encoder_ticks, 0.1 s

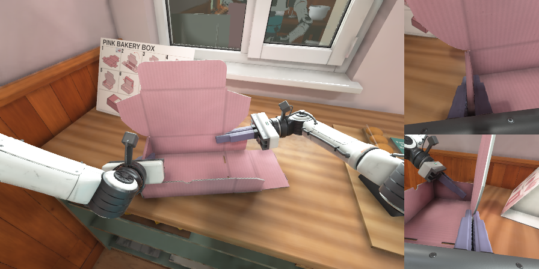R joints 61 33 -68 47 -28 76 -99, 579 -102 63, 1 99 -17, 100 -2 -3, 3. L joints 105 25 -133 122 -158 72 -57, 544 120 32, 82 -2 -57, -2 -100 0, 9. Torso joints 298. Base. Camera 151 -8 456, 75 -7 -66, -9 -100 0
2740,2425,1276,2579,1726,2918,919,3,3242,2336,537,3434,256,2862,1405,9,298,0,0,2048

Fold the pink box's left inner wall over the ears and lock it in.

2742,2414,1271,2560,1722,2932,919,0,3203,2319,524,3421,199,2897,1442,9,297,0,0,2048
